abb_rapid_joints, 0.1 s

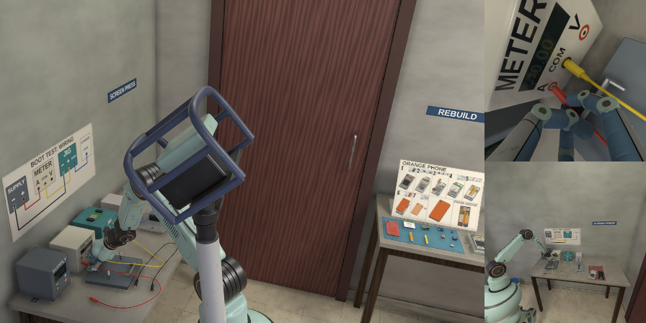R joints 30 44 103 113 24 44, 561 -256 844, 63 0 -77, -77 1 -63, 16, tips 0 25 107, 6 7 143, -11 9 147. Torso joints 277. Base. Camera -250 988 2006, 17 -88 -43, -97 -22 8
MoveAbsJ [30.3,44.0,103.1,113.0,23.8,43.7], vmax, fine, tool0;
g_MoveTo 16.5;
Set_thumb [0.0,25.4,106.9];
Set_index [6.0,7.0,143.0];
Set_middle [-11.0,8.9,146.5];
Set_torso [277.5];
Set_base [0.0,0.0,0.0];

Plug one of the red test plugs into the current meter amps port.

MoveAbsJ [29.3,45.5,100.0,111.5,23.1,46.2], vmax, fine, tool0;
g_MoveTo 3.5;
Set_thumb [0.0,25.3,106.7];
Set_index [0.0,-6.4,138.1];
Set_middle [-2.1,2.0,142.1];
